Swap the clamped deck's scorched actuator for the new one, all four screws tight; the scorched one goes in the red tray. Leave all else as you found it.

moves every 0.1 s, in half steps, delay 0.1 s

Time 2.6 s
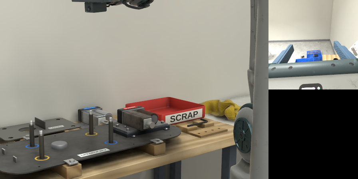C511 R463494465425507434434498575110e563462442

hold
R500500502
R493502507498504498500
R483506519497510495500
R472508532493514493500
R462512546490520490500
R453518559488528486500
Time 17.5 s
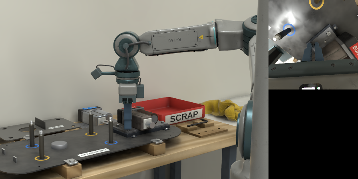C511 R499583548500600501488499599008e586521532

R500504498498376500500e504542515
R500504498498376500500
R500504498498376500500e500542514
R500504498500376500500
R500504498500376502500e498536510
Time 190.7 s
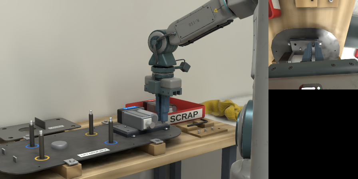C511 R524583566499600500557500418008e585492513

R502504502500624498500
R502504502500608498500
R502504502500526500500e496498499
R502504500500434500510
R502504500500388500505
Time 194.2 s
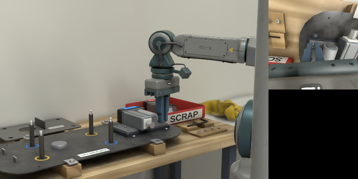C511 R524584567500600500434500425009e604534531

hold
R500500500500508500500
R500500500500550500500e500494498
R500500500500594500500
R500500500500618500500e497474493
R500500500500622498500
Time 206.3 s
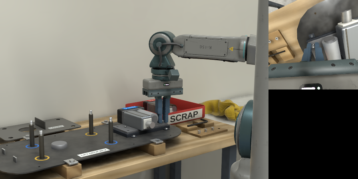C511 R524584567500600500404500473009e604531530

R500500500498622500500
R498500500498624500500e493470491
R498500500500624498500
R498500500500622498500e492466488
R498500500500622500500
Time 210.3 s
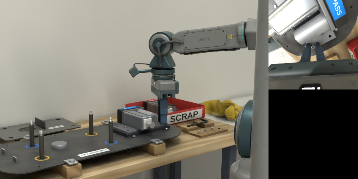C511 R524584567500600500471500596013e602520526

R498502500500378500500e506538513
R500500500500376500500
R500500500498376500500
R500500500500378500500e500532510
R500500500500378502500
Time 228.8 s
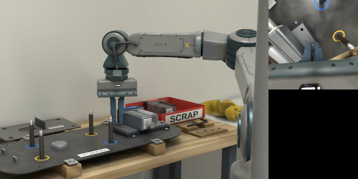C511 R491583558500600500400500496008e576528537

R502504500500624498500
R502502500500624498500
R502502500500626498500e496470489
R502502500500626500500
R502502500500624500500
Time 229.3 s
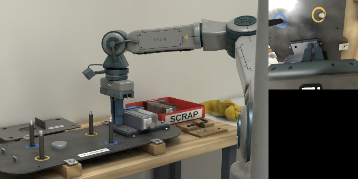C511 R491583558500600500454500589008e575520533

R502502500500624498500
R502502498500624498500e487464482
R502502498500624498500
R502502498498624500500
R502502498498624500500
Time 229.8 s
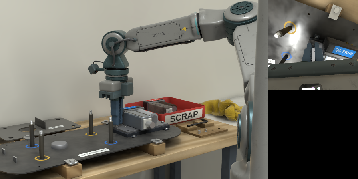C511 R491583558500600500560500580008e573510529

R502502498500624498500e481466479
R502500498500622498500
R502500498498622498500
R500500498498624498500
R500500498500624498500
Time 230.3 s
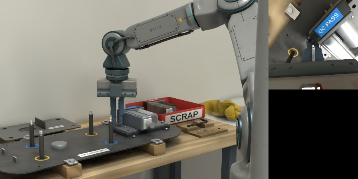C511 R491583558499600500598501481008e568501523

R500500498500624500500e476468474
R500500498500624500500
R500500498500622500500
R500500498500606500500
R500500500500522500500
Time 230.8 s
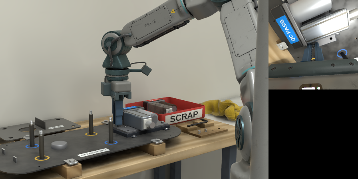C511 R491583558500600500524500403008e561492515

R500500500500432500510e519518519
R500500500498386500505
R500500500498378500500
R500500500500376500500
R500500500502376500500e530534527
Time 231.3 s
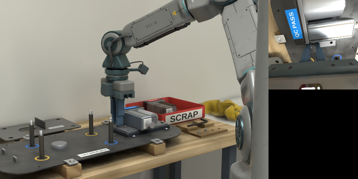C511 R491583558500600499566500425013e564495519

R500500500500378500500
R500500500500378500500
R500500500500378500500
R502500500500378500500e522540526
R500502500500376502500
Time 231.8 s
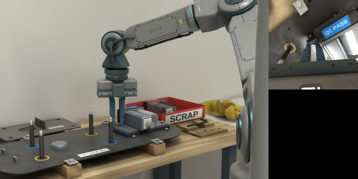C511 R491583558500600500596500527013e570504525

R500502500500376502500
R500500500500378500500
R500500500500378500500e509538520
R500500500500378500500
R500500500500376500500
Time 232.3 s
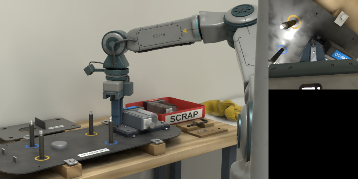C511 R491583558500600500518500598013e574514531

R500500500500376500500e503538517
R500500500500378500500
R500500500500378500500
R500500498500376500500e502532513
R500502500498376500500
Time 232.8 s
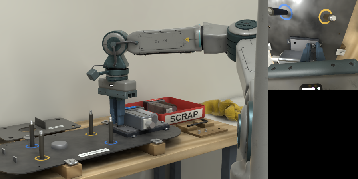C511 R491583558500600501419500559013e576523535

R500502500498378500500
R498500500500378500500e498530510
R500498500500376500500
R500500500500376500500
R500500500500386502500e503526507
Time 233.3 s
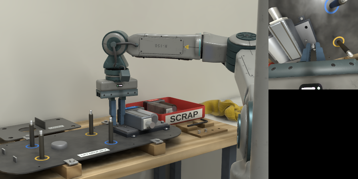C511 R491583558500600500412500452013e576531538

R500500500500428500500
R500500500500472500500
R500500500
hold
hold
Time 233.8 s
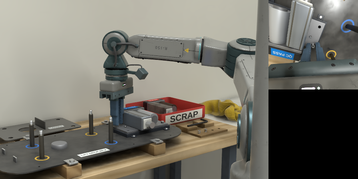C511 R491583558500600500451500413013e576535538

hold
R500500500500500500487
hold
hold
hold
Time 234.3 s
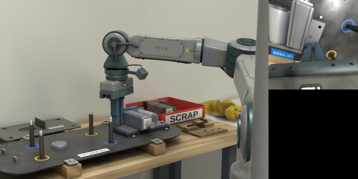C511 R491583558500600500450500413009e576535538

R500500500500528500500
R500500500500574500500
R500500500500608500500e501480494
R500500500500620498500
R500500500500624498500e497476493
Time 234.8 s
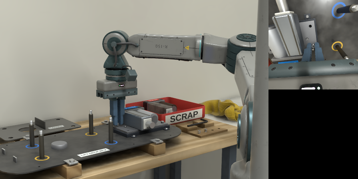C511 R491583558500600500411500454009e577532538

R500500500500624500500
R500500500500624500500
R500500500500622500500e498472489
R500500500500622498500
R502500500500624498500
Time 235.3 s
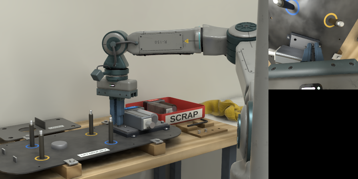C511 R491583558500600500420500560008e576524535

R502500500500624498500e496468487
R502500500500622500500
R502500500500622498500
R500500500500624498500e491466484
R500500498500624498500
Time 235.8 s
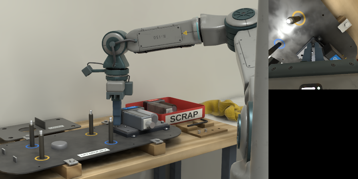C511 R491583558500600500519500598008e574515532

R500500498500622498500
R502500498500622498500
R502500498500624498500e485464479
R502498498500624498500
R500498498500622500500
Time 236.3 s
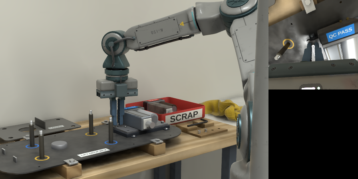C511 R491583558500600500597500524008e571506526

R500498498500622498500
R500498498500622498500e476468474
R500498498500622500500
R500498498500622500500
R500498498500624500500
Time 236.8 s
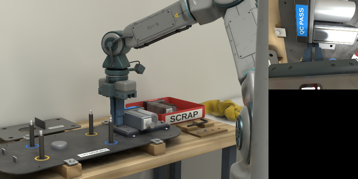C511 R491584558499600500564501423008e565497520

R500498500500624500500
R500498500500568500500
R500498500500472498500e510510512
R500498500498404500510
R500498498498380500505
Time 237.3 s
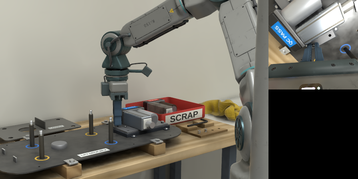C511 R491584558500600500527500404008e561492515

R502500498500378500500
R500502500500378500500
R500502502500376500500e526538529
R500500500500376500500
R500500500500378502500
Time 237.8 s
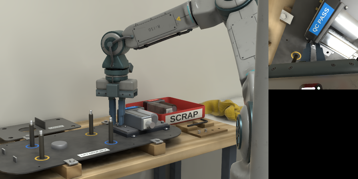C511 R491583558500600500598500483013e567500523

R500500500500378502500
R500502500500378500500e518540525
R500502500500376500500
R500500500500376500500
R500500500500378500500e511538518
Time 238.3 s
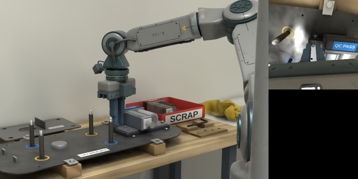C511 R491583558500600500558500581013e573510529

R500500500500378500500
R500502500500378500500
R500500498500376500500e507538517
R500500498498376500500
R500500502498378500500
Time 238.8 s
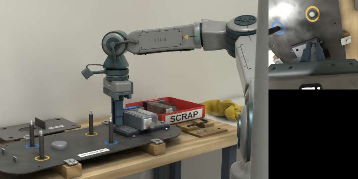C511 R491583558500600500452500588013e575520533

R500500500500378500500
R500500500500376502500e506532511
R500502500500376500500
R500502500500378500500e500532510
R500500500500378500500
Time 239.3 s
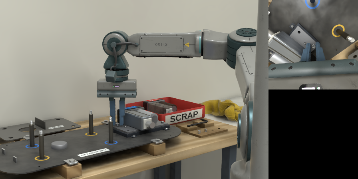C511 R491583558500600500400500495013e576528537

R500500500500378500500
R500500500500376500500e499526508
R500500498500430500487
R500500500500526500500
R500500500500596500500
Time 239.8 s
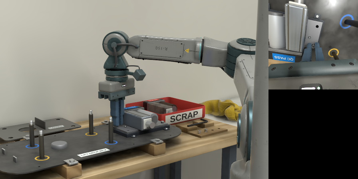C511 R491583558500600500437500422009e577534538

R500500500500620500500e499478494
R500500500500624498500
R500500500500624500500
R500500500500624500500e497472491
R500500500500622500500
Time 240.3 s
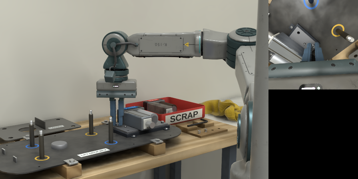C511 R491584558500600500402500520008e576528536

R502500500500622498500e498472489
R502498500500624498500
R502498500500624500500
R502498500500622500500e494468487
R502498500500622498500
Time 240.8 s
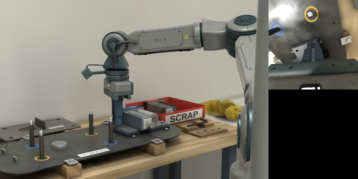C511 R491584558499600500475500597008e575520533

R502498500500624498500
R502498498500624498500e489464482
R502498498500622498500
R502498498500622498500
R502498498500624498500e483462479
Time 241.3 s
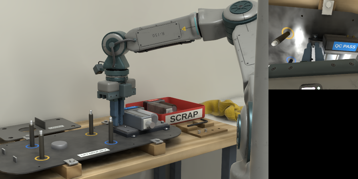C511 R491584558500600500576500565008e573511529

R502498498500624498500
R500498498500622500500
R500498498500622500500
R500498498500622498500e478466476
R500498498498622498500
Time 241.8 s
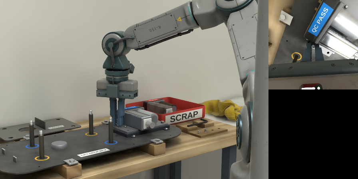C511 R491584558499600500591501459008e568500523

R500498498498622500500
R500498498500624500500
R500498498500624498500
R500496500500596498500
R500496500500548500500
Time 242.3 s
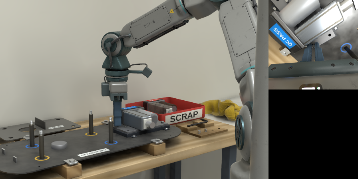C511 R491584558500600500504500400008e561492516

hold
hold
hold
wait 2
R500494500e506502503
hold
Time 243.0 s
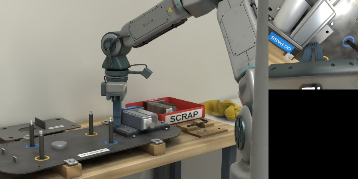C511 R491584558500600500492500400008e559491514

hold
R500494500500450500510
R500494500500400500505
R502498498500380500500
R500502498500378500500e529534529
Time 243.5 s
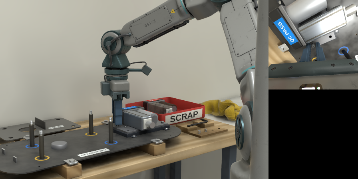C511 R491583558500600500537500407013e562493517

R500502498500376500500
R502502500500376500500
R500500500500378500500
R498500500500378500500e522540528
R500502500500378500500
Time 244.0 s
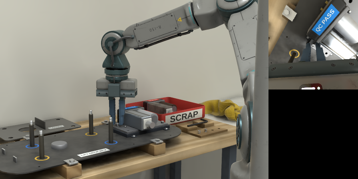C511 R491583558500600500600500493013e569501523

R500502500500378500500
R500500500500376500500
R500500500498376500500e514542523
R500500500498378500500
R500500500500378500500
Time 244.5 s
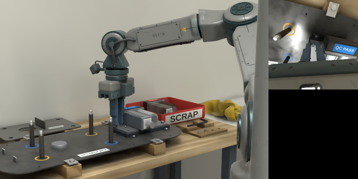C511 R491583558500600500549500587013e573512530

R500500500500378502500
R500502500500378502500e509540518
R500502500500376500500
R500500500500376500500
R500500500500376500500e504534513
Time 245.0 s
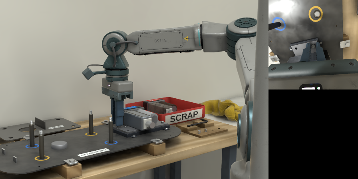C511 R491583558500600500442500582013e576521534

R500500500500378500500
R500500500500378500500
R500500498500378500500e500530510
R500500500500376500500
R500500500500376500500
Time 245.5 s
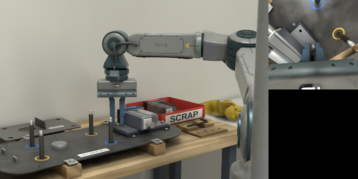C511 R491583558500600500401500484013e576529537

R500500500500378500500e497528508
R500502500498386500487
R500500500498426500500
R500498500500472500500
hold
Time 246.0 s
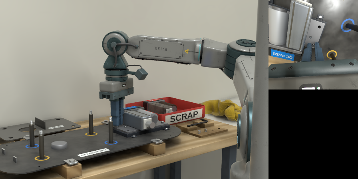C511 R491583558500600500450500413009e576535539

R500498500500508500500
R500498500500550500500
R500500500500596500500e501484496
R500500500500618500500
R500498500500622498500e499476494
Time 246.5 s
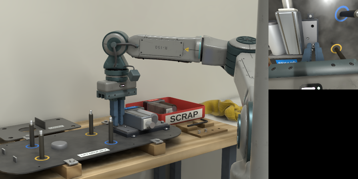C511 R491583558500600500417500444009e576533538

R500498500500624498500
R500498500502624498500
R500498500502622500500e500472490
R500498500500622500500
R500498500500624500500e495474491
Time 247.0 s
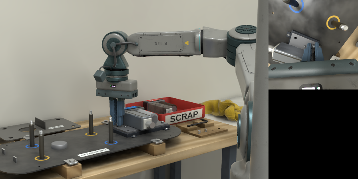C511 R491584558500600500414500551009e576526536

R500498500500624498500
R500498500500622498500
R500498500500622498500
R500498500500622500500e492466485
R500498498500624500500
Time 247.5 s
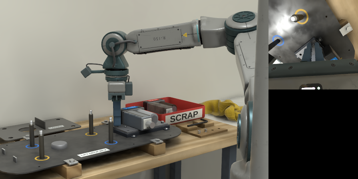C511 R491584558500600500508500600009e574517533

R500498498500624500500e491466482
R500498498500622498500
R500498498500622498500
R500498498500624498500e485464479
R500498498500624500500
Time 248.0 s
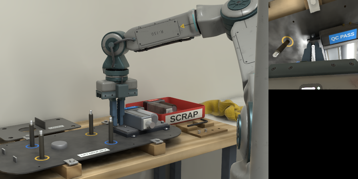C511 R491584558500600500594500535009e572508527

R500498498500622500500
R500498498500622500500
R500498498500622500500
R500498498500622500500e478470476
R500498498500622500500
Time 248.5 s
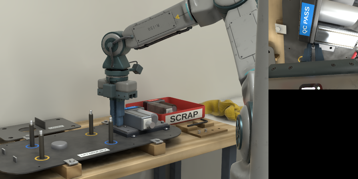C511 R491584558500600500572501431009e566498521

R500496498498622500500
R500496498498606500500
R500498498500524500500
R500498498500434500510e517516517
R500498498500386500505
